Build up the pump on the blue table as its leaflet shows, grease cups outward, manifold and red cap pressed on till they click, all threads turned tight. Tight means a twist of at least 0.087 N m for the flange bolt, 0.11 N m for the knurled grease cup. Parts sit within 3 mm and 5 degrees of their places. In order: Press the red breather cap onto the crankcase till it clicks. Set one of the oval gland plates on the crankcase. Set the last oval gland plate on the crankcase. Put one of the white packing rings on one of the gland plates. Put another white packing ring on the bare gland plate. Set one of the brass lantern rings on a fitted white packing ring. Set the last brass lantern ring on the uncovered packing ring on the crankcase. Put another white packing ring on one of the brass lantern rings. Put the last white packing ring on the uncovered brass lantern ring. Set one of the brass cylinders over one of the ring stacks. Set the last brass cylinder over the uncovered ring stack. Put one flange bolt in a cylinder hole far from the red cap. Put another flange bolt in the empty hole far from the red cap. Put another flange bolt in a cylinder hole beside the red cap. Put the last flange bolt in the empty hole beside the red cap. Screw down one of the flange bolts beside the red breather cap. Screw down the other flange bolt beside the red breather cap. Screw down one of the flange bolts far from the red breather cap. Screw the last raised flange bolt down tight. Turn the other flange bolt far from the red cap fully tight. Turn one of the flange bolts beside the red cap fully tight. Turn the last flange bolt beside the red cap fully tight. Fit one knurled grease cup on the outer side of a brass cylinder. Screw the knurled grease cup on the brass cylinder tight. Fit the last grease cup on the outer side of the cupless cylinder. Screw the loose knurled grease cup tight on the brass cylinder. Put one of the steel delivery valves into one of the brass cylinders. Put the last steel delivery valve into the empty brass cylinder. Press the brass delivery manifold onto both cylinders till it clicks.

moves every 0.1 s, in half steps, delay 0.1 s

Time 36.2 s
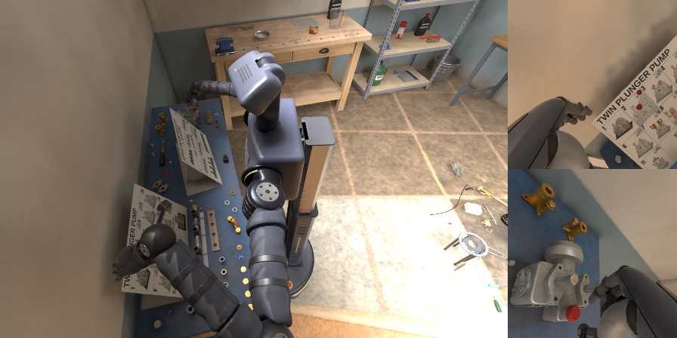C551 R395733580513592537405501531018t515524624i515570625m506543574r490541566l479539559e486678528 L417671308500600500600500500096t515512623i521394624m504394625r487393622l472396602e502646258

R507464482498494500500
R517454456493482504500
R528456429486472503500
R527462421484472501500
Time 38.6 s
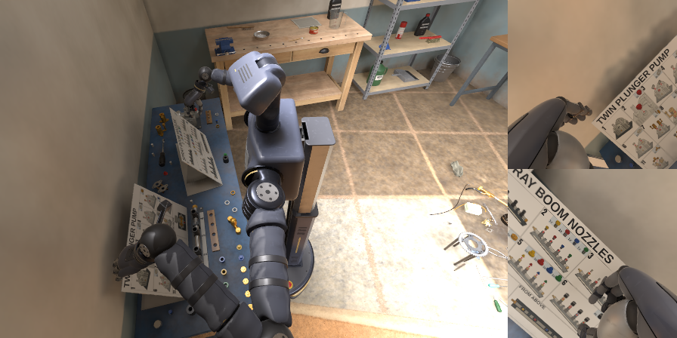C551 R415704518501600501412501453018t515524624i515570625m506543574r490541566l479539559e512672531 L418671308501600500600499499096t515512623i521394624m504394625r487393622l472396602e502646258

B472501474
R511496502 L509496502 B463501464
B454502458
B446502452
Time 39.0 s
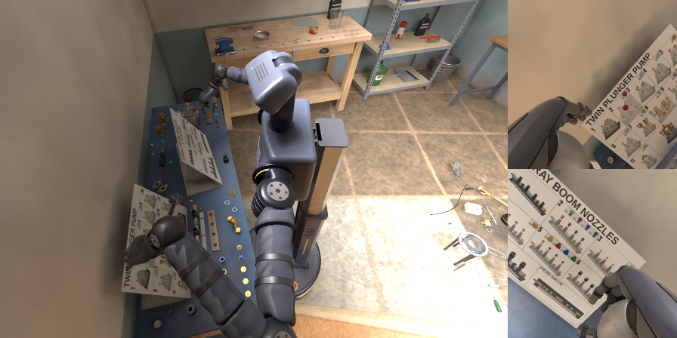C551 R441704527501600501408501462018t515524624i515570625m506543574r490541566l479539559e539672531 L425671317500600500599500490096t515512623i521394624m504394625r487393622l472396602e504646260

R504498499 B440503447
L504498499 B436504443
R504498499 B432504440
B430504440
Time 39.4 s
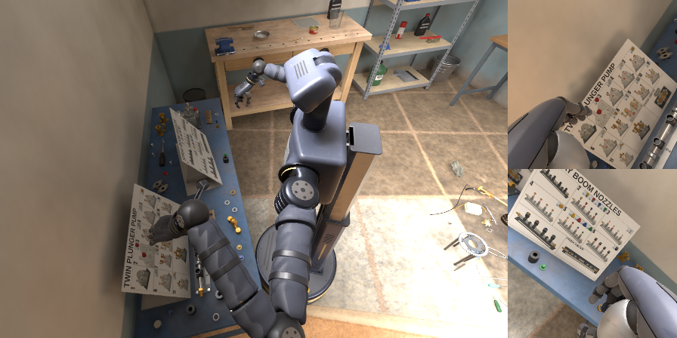C551 R491704535501600501403501477018t515524624i515570625m506543574r490541566l479539559e588673523 L440671332500600500596500473096t515512623i521394624m504394625r487393622l472396602e508646262

B430504440
B431504440
B433504443
L498502498 B438504446
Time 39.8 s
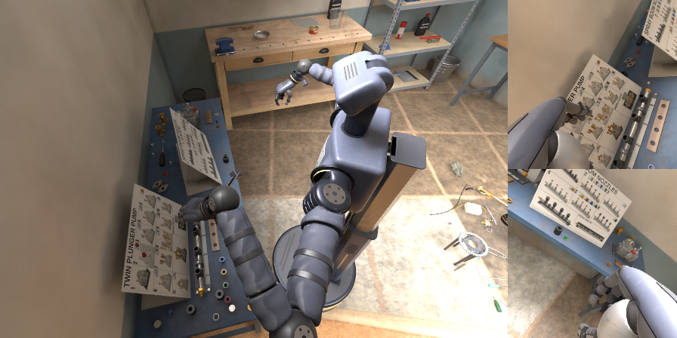C551 R546704535501600501400501495018t515524624i515570625m506543574r490541566l479539559e639673506 L459670344500600500590500457096t515512623i521394624m504394625r487393622l472396602e514646263

B444503452
B450503459
R494502499500500500500 B458502466
L496502499 B467502473
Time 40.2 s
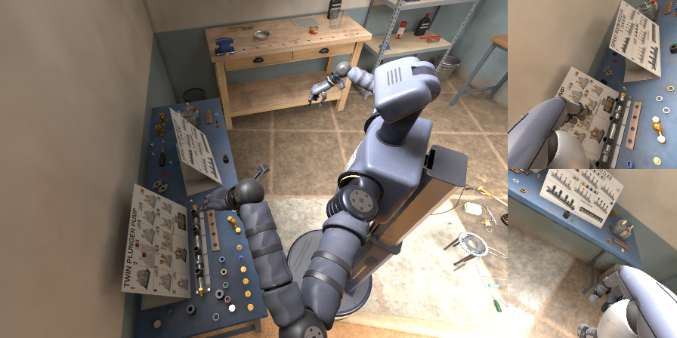C551 R586704529500600501400500509018t515524624i515570625m506543574r490541566l479539559e674673487 L475670351500600500584500445096t515512623i521394624m504394625r487393622l472396602e517646263

B477501482
R493500504e501490504 L494502499 B487501491
L494502501 B498501497
B507501496
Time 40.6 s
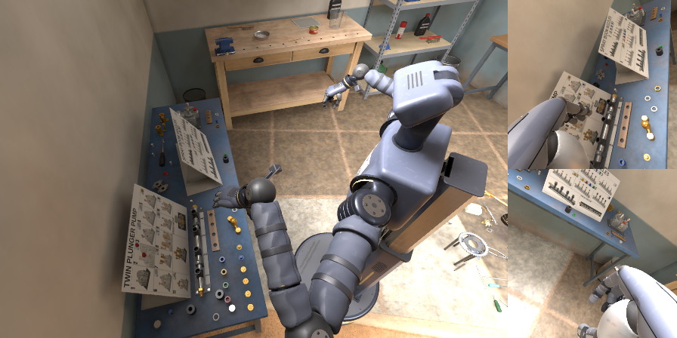C551 R596704525500600501401500512018t515524624i515570625m506543574r490541566l479539559e683672482 L479670350500600500582500443096t515512623i521394624m504394625r487393622l472396602e520646262

B516501491
B524500485
B532500480
B539500477
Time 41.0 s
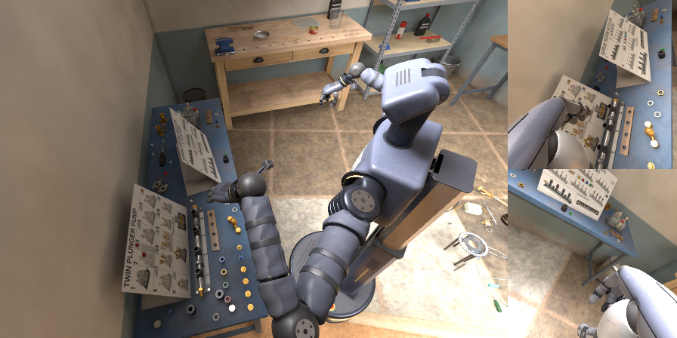C551 R592704531500600501401500514018t515524624i515570625m506543574r490541566l479539559e678672485 L471670360500600500580500440096t515512623i521394624m504394625r487393622l472396602e509646270

R498502502 B546499475
R498502500 B553499471
B559498470
B563498469
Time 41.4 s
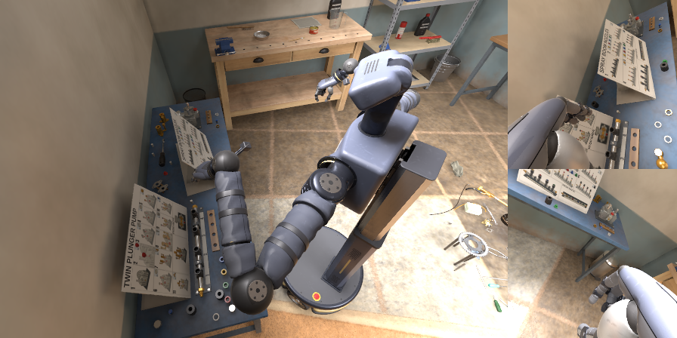C551 R586704545500600501402500521018t515524624i515570625m506543574r490541566l479539559e669672493 L453670383500600500576500435096t515512623i521394624m504394625r487393622l472396602e485646291

B567498467
B570498466
L500500502 B572497464
B572497464
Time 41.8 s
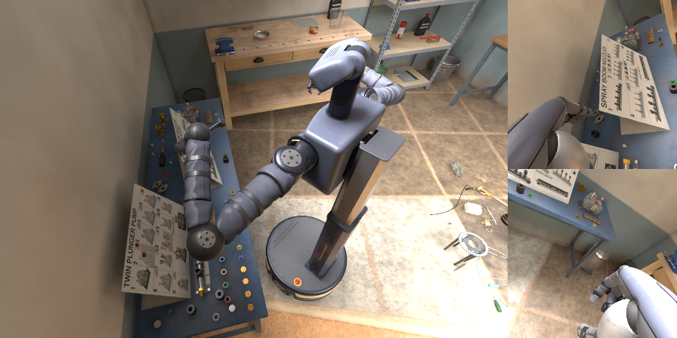C551 R580704565500600501405500531018t515524624i515570625m506543574r490541566l479539559e658672505 L432671416500600500569500428096t515512623i521394624m504394625r487393622l472396602e455646322

R502500502 B572497466
B572497468
R502500500 B570497469
L500500500 B566498471
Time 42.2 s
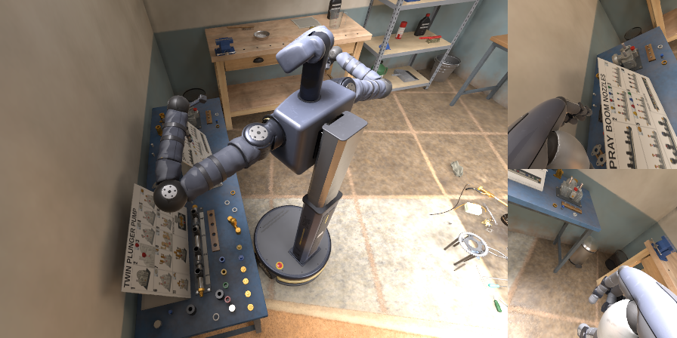C551 R577704586501600500408500540018t515524624i515570625m506543574r490541566l479539559e647672518 L414671453500600500561500421096t515512623i521394624m504394625r487393622l472396602e427646356

B561498473
B556498475
B551498477
B544499482
